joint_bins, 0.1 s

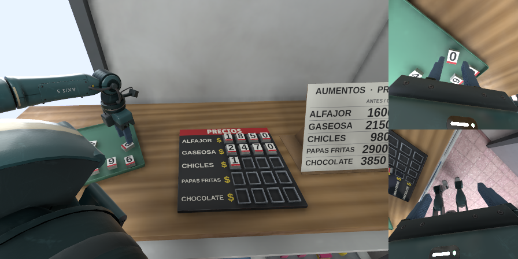R joints 112 38 -90 109 -69 97 -108, 396 -129 273, 0 0 -100, 0 -100 0, 110. L joints 87 99 -101 99 -92 75 -3, 313 558 60, 1 0 -100, -5 -100 0, 42. Torso joints 419. Base. Head 40 40. Camera 94 55 506, 59 49 -64, 64 -77 0

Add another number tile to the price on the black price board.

128 128 128 128 128 128 128 255 127 128 127 127 128 126 128 97 128 128 128 128 128 128
